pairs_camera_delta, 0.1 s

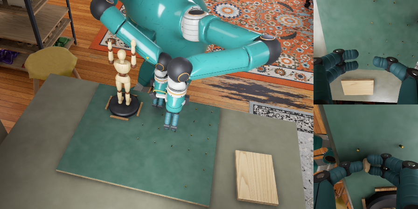R 13 -7 1302, -5 66 75, -26 72 -65, 5, tips 0 -12 129, 12 10 130, -12 11 131. L 53 57 1015, -5 66 75, 21 -72 66, 24, tips 0 21 129, 12 -20 131, -12 -20 131. Base. Camera 990, 5 -66 -75

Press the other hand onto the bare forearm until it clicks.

R: position x=-2 y=-7 z=-8 grip=-5 thumb thumb_x=+0 thumb_y=+4 thumb_z=-2 index index_x=+0 index_y=-3 index_z=-2 middle middle_x=+0 middle_y=-4 middle_z=-2 | L: position x=+0 y=+0 z=+0 grip=-1 thumb thumb_x=+0 thumb_y=+0 thumb_z=+0 index index_x=+0 index_y=+0 index_z=+0 middle middle_x=+0 middle_y=+0 middle_z=+0
